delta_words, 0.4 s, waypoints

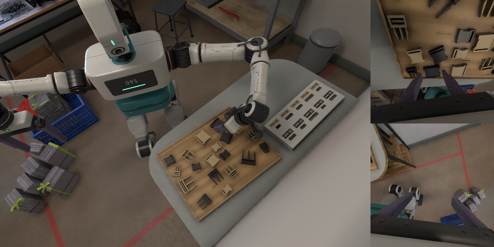R -589 601 289, 0 100 0, -97 0 -23, 128. L 83 782 434, -36 87 34, -69 0 -73, 65. Base. Camera 833, -9 87 49, 99 11 0

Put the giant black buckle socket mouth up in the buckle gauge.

R right 0 L down 24 ccw 1 B500500500
